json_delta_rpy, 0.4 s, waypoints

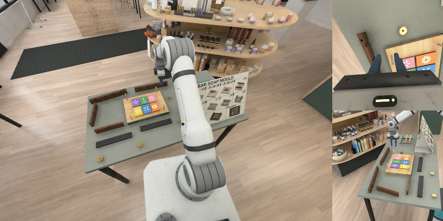R 725 43 941, 0 0 -100, -100 3 0, 34. Base. Camera -4 136 1563, 59 -11 -80, -18 -98 0

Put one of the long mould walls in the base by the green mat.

{"arm": {"position": {"x": -0.1, "y": 2.3, "z": -0.4}}, "base": {"forward": 60.7, "left": -3.0, "turn_left": 6.9}}
